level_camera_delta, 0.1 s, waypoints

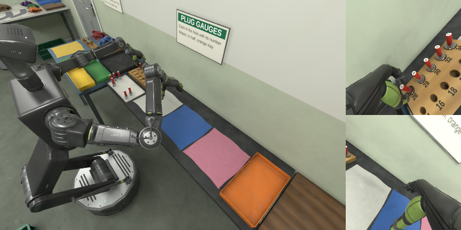R -23 616 701, 0 100 0, 77 0 64, 96, tips 15 -12 123, 21 106 124, 4 106 125, -13 107 122, -28 104 102. L -278 723 1182, 2 100 1, -90 2 -43, 29, tips 15 -25 124, 24 -69 125, 6 -69 125, -10 -41 62, -22 -40 56. Base. Camera 794, -1 75 66, 100 1 0

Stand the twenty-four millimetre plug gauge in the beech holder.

R500500500500500500500 L500500500500500500499t500501500i499501500m500501500r500500504l500500502 B500500500
